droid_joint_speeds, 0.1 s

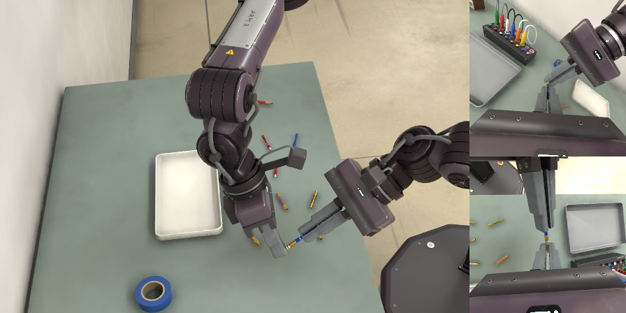R joints 84 32 -89 55 -78 19 159, 604 -183 125, -5 39 -92, 71 66 24, 6. L joints 69 17 -92 94 -22 -44 -60, 566 -150 148, 66 -49 -57, -33 -87 37, 4. Torso joints 766. Camera 1111 234 955, -52 -50 -69, -65 76 -7

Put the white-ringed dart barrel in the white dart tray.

[0.00, 0.00, 0.00, 0.00, 0.00, 0.00, 0.00, 1.00, 0.66, -0.11, -0.70, -0.01, 0.11, 0.30, -1.28, 0.98, 0.000]
